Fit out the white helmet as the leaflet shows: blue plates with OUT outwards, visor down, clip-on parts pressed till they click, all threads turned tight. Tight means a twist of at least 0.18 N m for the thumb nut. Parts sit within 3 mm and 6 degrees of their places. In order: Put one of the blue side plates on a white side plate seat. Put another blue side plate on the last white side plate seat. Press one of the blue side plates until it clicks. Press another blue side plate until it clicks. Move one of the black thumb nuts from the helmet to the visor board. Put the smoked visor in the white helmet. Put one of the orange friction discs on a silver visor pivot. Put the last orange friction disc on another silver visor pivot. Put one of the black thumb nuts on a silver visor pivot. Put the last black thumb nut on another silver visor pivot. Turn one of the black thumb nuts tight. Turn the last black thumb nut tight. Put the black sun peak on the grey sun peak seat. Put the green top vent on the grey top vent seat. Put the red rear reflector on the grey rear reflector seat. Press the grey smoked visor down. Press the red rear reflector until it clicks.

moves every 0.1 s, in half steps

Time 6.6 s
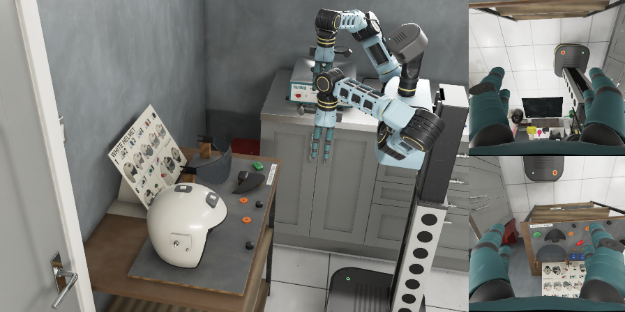C531 R580681677500600500473500404112t519434631i519566631m481566631r481434631e628649733 L572705603500600500527500596112t519566631i519434631m481434631r481566631e629665553

R504500501 L504498501
R504494501 L504494501
R504480501e498482499 L504480501e500482500
R503460503e498464499 L504460501e499462502
R503442503e499448497 L504442501e499446502
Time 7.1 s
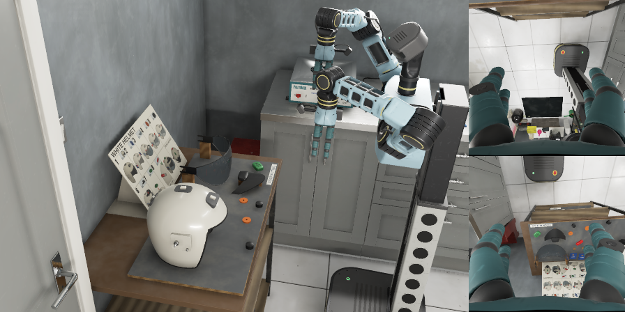C531 R580679677500600500473500404112t519434631i519566631m481566631r481434631e628647733 L572703603500600500527500596112t519566631i519434631m481434631r481566631e629662554

R503434503e499442496 L504432501e499440504
R504436501e499442496 L503434503e499440502
R504442501e499444497 L501442503e497442501
R504456501e499446504 L501456503e497448497
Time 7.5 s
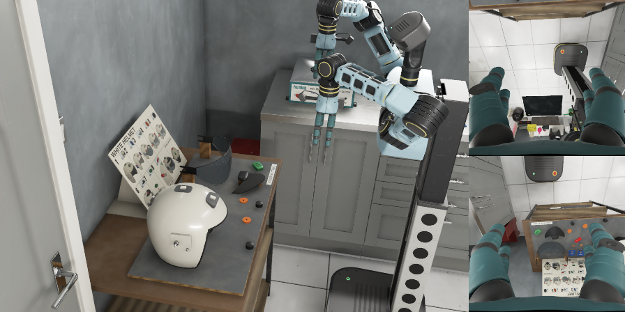C531 R581669677500600500473500404112t519434631i519566631m481566631r481434631e628638732 L573693603500600500527500596112t519566631i519434631m481434631r481566631e629653554

hold
L504488501
hold
hold
hold
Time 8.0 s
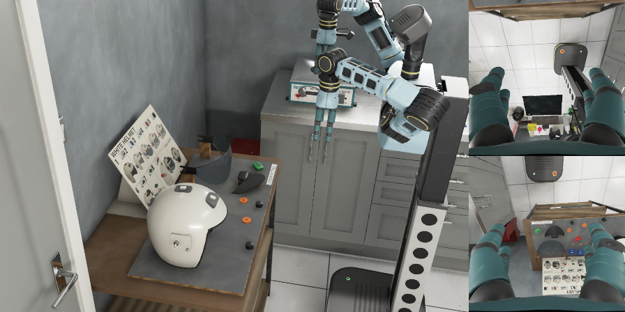C531 R580666677500600500473500404112t519434631i519566631m481566631r481434631e628633733 L572690603500600500527500596112t519566631i519434631m481434631r481566631e629649553

B504502500
B512506502
B523513503
R492502499 B534519505
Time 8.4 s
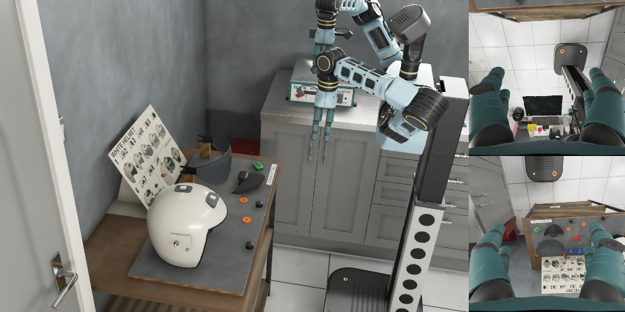C531 R578665676500600500474500404112t519434631i519566631m481566631r481434631e622633732 L570689602499600500526500596112t519566631i519434631m481434631r481566631e624649552

B543524506
B550528507
B554530507
B557531508
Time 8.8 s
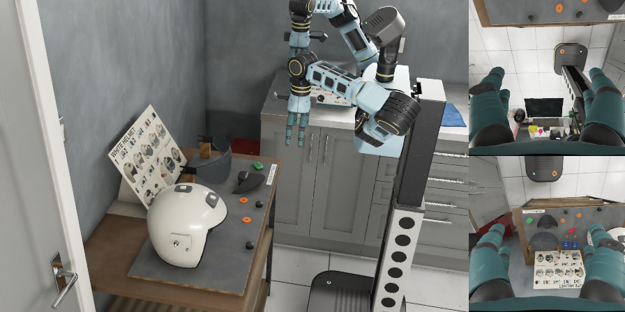C531 R553666668500600500475500403112t519434631i519566631m481566631r481434631e599633725 L547690594500600500525500597112t519566631i519434631m481434631r481566631e605649546

B556531508
B554530508
B549527507
B542523506
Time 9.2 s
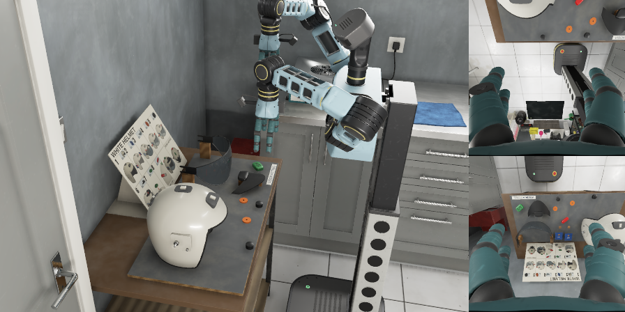C531 R528666660500600500478500403112t519434631i519566631m481566631r481434631e573633718 L523690586500600500522500597112t519566631i519434631m481434631r481566631e583649539

B533518504
B523513503
B512507502
hold
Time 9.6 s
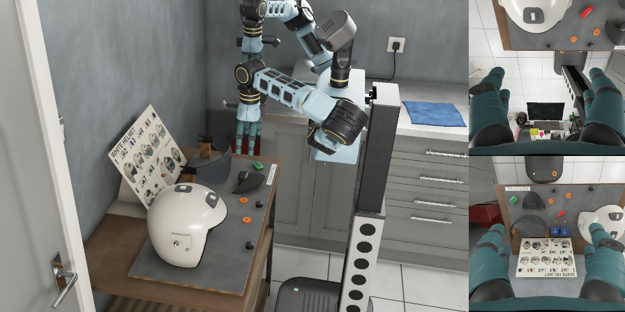C531 R516666655500600500479500402112t519434631i519566631m481566631r481434631e561633715 L512690581500600500522500598112t519566631i519434631m481434631r481566631e573649535

hold
hold
hold
hold
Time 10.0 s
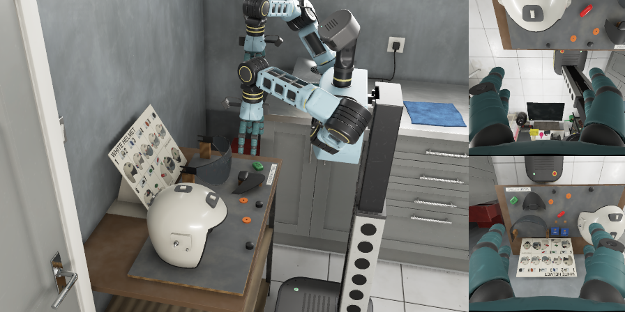C531 R518665656500600500478500402112t519434631i519566631m481566631r481434631e561633714 L514689582500600500521500598112t519566631i519434631m481434631r481566631e572649535

hold
hold
hold
L504502508506504500500t500498500i500502500m500502500r500498500
